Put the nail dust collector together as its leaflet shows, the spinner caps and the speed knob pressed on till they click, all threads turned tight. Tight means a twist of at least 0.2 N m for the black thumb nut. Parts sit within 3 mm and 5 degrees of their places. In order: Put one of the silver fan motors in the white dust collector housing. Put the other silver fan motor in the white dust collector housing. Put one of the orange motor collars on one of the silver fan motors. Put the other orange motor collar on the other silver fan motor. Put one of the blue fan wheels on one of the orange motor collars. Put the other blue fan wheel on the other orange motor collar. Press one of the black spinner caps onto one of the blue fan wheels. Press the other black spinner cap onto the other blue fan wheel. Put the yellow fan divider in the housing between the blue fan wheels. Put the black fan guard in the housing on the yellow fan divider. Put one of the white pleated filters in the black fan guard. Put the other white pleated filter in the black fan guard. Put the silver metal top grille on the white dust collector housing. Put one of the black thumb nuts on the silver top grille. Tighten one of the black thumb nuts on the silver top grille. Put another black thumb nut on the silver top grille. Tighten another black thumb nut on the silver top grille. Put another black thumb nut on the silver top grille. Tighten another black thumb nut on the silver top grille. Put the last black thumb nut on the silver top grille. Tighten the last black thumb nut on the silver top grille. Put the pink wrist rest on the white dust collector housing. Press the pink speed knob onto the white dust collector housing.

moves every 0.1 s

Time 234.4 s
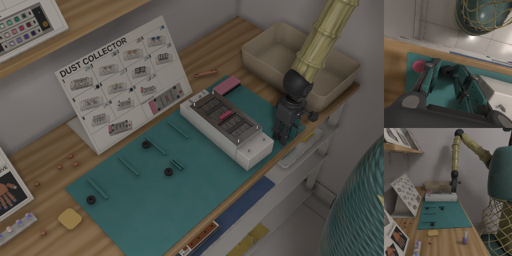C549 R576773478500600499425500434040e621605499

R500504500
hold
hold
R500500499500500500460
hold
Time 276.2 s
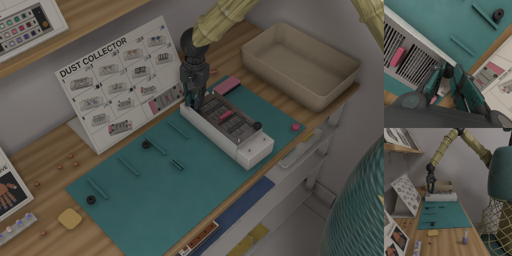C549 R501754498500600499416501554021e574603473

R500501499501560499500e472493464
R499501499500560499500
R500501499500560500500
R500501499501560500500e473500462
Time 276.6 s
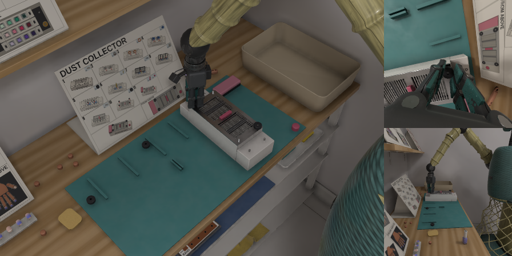C549 R501754498500600499479501598021e563600458

R500501498501560499500
R500501499500546499500
R499501499500522499500
R500501499
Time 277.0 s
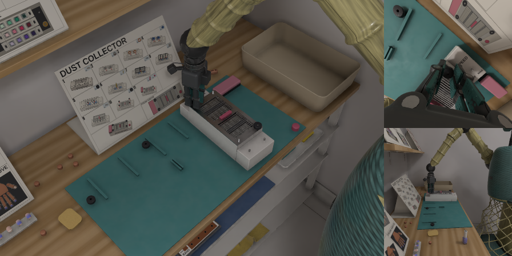C549 R501754498500600500542500591021e555601446

R500501499500500500500
hold
R500501499500486500510
R500501499500462500500e516498524
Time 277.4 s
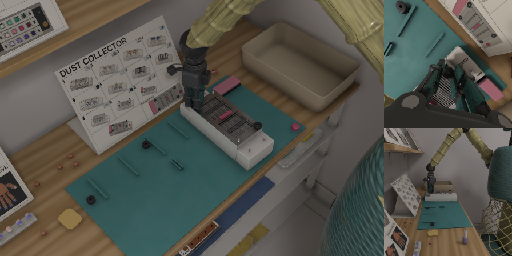C549 R501754498501600500528500596031e555601447

R500501499500446500500
R500500500500441500500e526499537
R500499499500440500500
R500499500499440500500
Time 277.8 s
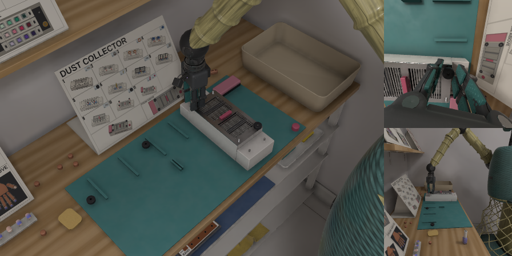C549 R501754498501600500443500582032e565601461

R500500500499440500500
R500500501500441500500e526509536
R500500500500441500500
R500500500500441500500
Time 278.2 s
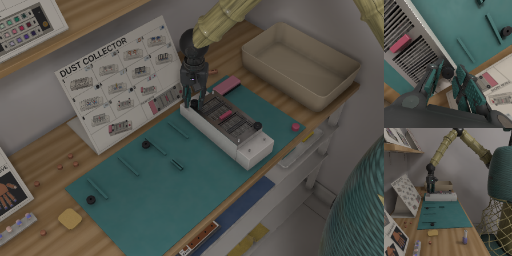C549 R501754498501600500400501507032e576604476

R500500500500441500500e525516534
R499500499500441500500
R500500500499440500500
R500500500499440500500e524522531
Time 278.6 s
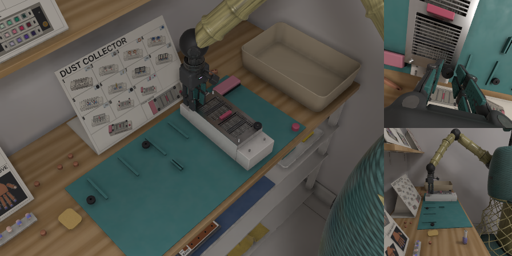C549 R501754498501600499432500426032e586612490

R500500500500442500500e523523529
R500500500500443500500
R500500499500443500500
R500500499500443500500e517522521
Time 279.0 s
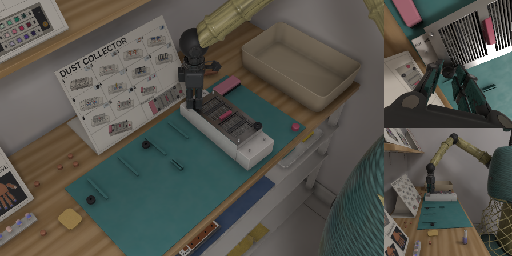C549 R501754498501600500513500401032e595621501

R500501499500444500500
R500501501500445500500e514521517
R500500500500446500500
R500500499500446500500e512519514
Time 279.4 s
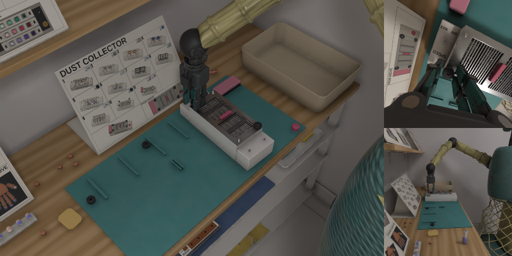C549 R501754498501600500581500442032e601630508

R500500499500446500500
R500501500499446500500e509518511
R500500500500447500500
R500500500500448500500e508516509
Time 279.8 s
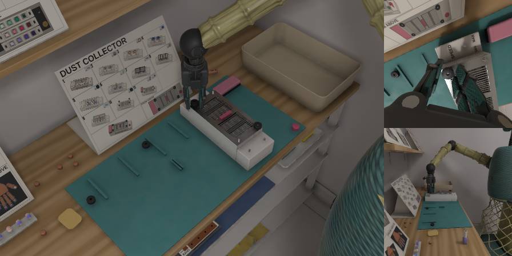C549 R501754498501600500598499518032e605637513

R500499499500448500500
R500500500500449500500e507515508
R500500500500449500500
R500500499500452500500e505513506
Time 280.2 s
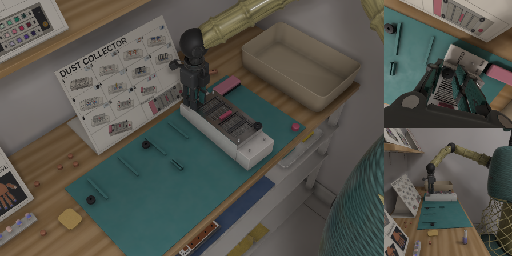C549 R501754498501600500558500582032e607643516

R500500499500470500500
R500500500500489500500
R500500500
hold
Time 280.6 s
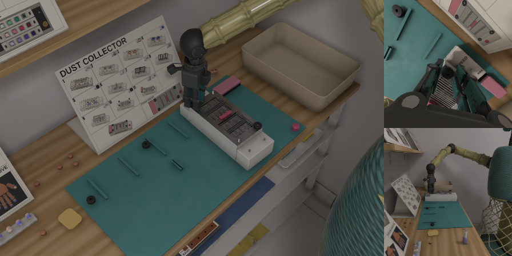C549 R501754498500600500542500591032e608645517

R500500499500504500483
R500500499500522500500
R500500500500541500500e496490495
R499499500500550500500
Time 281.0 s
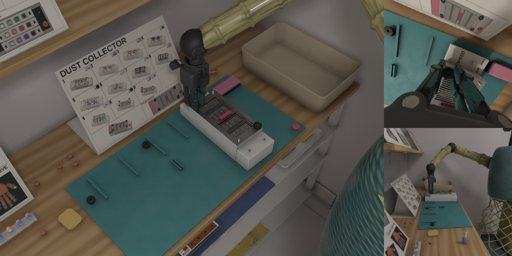C549 R501754498500600500575500566021e607643516

R499499500500552500500e495488494
R499499500500552500500
R500499500500552500504e494484492
R500499500501553500500e493485492
